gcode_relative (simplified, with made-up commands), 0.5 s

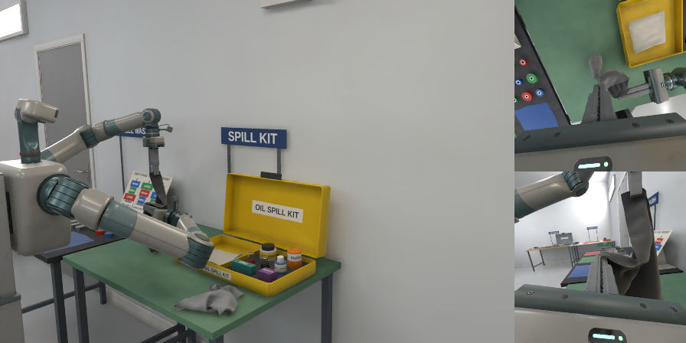R 535 46 241, 1 100 8, 97 1 -26, 2. L 632 106 384, 1 -4 -100, -13 -99 4, 2. Base. Camera -503 -1559 697, 73 66 -16, 67 -74 -1

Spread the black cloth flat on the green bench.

T1 G91 G1 X17.6 Y-9.7 Z20.8 A-12.1 B-4.8 C-0.8 S0.4
T2 G91 G1 X12.5 Y18.7 Z3.3 A-3.4 B-0.2 C0.8 S0.0
